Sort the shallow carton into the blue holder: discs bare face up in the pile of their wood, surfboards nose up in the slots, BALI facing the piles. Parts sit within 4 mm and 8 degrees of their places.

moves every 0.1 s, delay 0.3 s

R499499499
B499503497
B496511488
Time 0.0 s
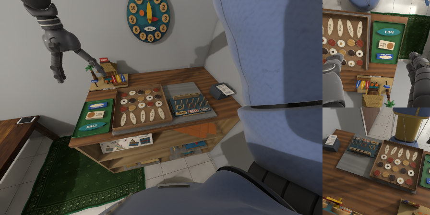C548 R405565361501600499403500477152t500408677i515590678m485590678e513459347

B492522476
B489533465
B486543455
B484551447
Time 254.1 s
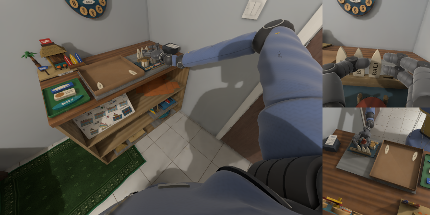C548 R468584486433503575574498567027t500474658i515524660m485524660e610529371

R506486492490500491500
R503495496
R500497499
hold
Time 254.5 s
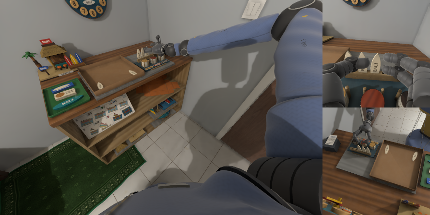C548 R472578482435523572574498567027t500474658i515524660m485524660e615515366

hold
hold
hold
R495498493498500498500t500492501i500508500m500507500e494493501
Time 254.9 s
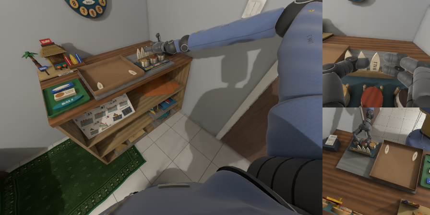C548 R472578482435525572574498567027t500474658i515524660m485524660e615513365

R489499486495500496500t500487505i500516508m500516508
R480497476491501494500t500483514i500522518m500522518
R473498468488502491500t500483516i500518515m500518515
R468498463486501489500m500509508
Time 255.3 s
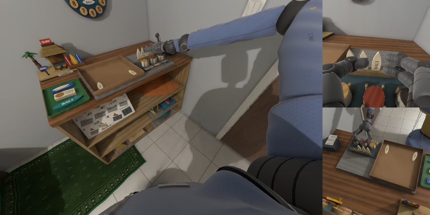C548 R470578479436529571574498567041t500468660i515531663m485531662e613510365

R466499461485502489500i500503502m500503502e460462502
R466499459484502488500t500496502m500501501
R466499459484502487500t500500499
R465499459484502487500t500499499
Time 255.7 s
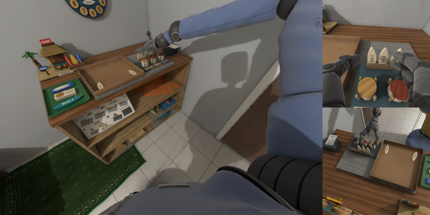C548 R458579464443551565575501566076t500451677i515549678m485549677e601496365

R464499459484502487500e441470499
R465500460484503487500e439473498
R465500459485503487500e438478497
R464500459485502487500e436483497
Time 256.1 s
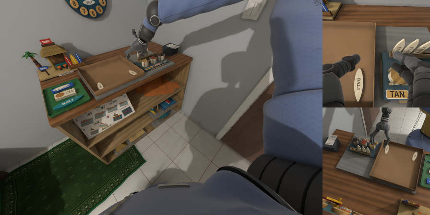C548 R444580447455573552578503563078t500449676i515550678m485550678e579481365

R464501459484502487500e435487496
R464500459484503487500e433490494
R464500459485502487500e431494492
R463501458485502487500
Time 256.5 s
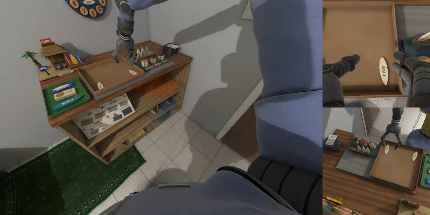C548 R431581430472589535580502560078t500449676i515550678m485550678e553473364

R464502460486502487500
R465504460486502488500
R467507462488502489500
R473512468492501492500
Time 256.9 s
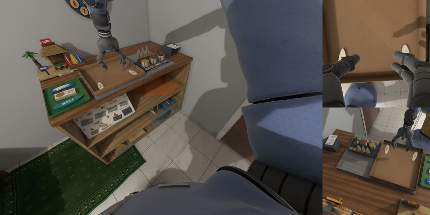C548 R416582413490598515583499556078t500449676i515550678m485550678e525471359

R478517473495501495500
R485516482
R491513488
R496506494
